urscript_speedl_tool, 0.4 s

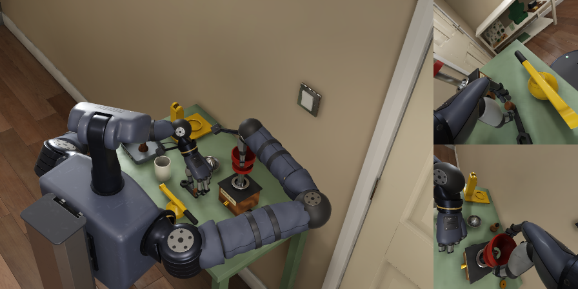R 150 1214 1257, 0 100 1, 13 -1 99, 72, tips 16 4 124, 24 91 126, 7 91 126, -10 43 56, -22 42 51. L 3 1410 1274, 0 100 0, -66 0 75, 23, tips 15 -27 124, 23 -64 125, 6 -66 125, -10 -40 66, -22 -39 60. Base. Camera 1449, 4 68 73, 100 -5 0

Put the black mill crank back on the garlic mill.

speedl(in_tool([0.001, -0.002, 0.133, 0.00, 0.00, 0.00]), a=5) # right
rq_move(102) # right
set_thumb([0.000, 0.000, 0.000]) # right
set_index([0.000, 0.000, 0.000]) # right
set_middle([0.000, 0.000, 0.000]) # right
set_ring([0.000, 0.000, 0.000]) # right
set_little([0.000, 0.000, 0.000]) # right
speedl(in_tool([0.000, 0.001, 0.016, 0.00, 0.00, 0.00]), a=5) # left
rq_move(217) # left
set_thumb([0.000, 0.003, 0.000]) # left
set_index([0.000, -0.001, 0.000]) # left
set_middle([0.000, 0.010, 0.000]) # left
set_ring([0.000, 0.000, 0.000]) # left
set_little([0.000, 0.000, 0.000]) # left
set_base([0.000, 0.000, 0.000])
